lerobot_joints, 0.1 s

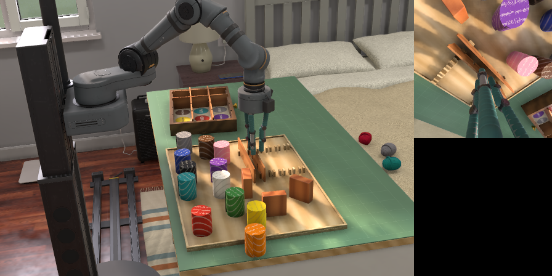R joints -15 54 44 90 -14 55 38, 537 -219 70, 0 0 -100, -100 2 0, 25. Torso joints 799. Base. Camera 156 -1715 861, 14 89 -44, 98 -18 -5
{"j1.pos": -15.1, "j2.pos": 53.6, "j3.pos": 43.6, "j4.pos": 89.7, "j5.pos": -14.5, "j6.pos": 54.6, "j7.pos": 37.8, "grip.pos": 19, "t1.pos": 799.3, "forward.pos": 0.0, "left.pos": 0.0, "turn_left.pos": 0.0}

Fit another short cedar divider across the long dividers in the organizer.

{"j1.pos": -15.7, "j2.pos": 54.4, "j3.pos": 45.8, "j4.pos": 90.2, "j5.pos": -13.5, "j6.pos": 51.3, "j7.pos": 38.7, "grip.pos": 19, "t1.pos": 799.3, "forward.pos": 0.0, "left.pos": 0.0, "turn_left.pos": 0.0}
